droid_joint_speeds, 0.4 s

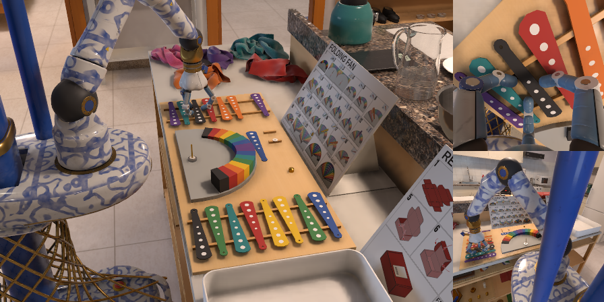R joints -44 37 -1 103 0 40 107, 398 321 816, 0 0 -100, 44 -90 0, 40, tips 0 -28 132, 24 14 132, -24 14 133. Torso joints 482. Base. Camera 216 -1170 1573, 16 84 -52, 98 -20 -2

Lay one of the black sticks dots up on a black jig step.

[0.00, 0.00, 0.00, 0.00, 0.00, 0.00, 0.00, 0.79, 0.000, 0.015, 0.000, -0.010, -0.005, -0.001, 0.011, -0.006, 0.000, 0.000, 0.000, 0.000, 0.000]
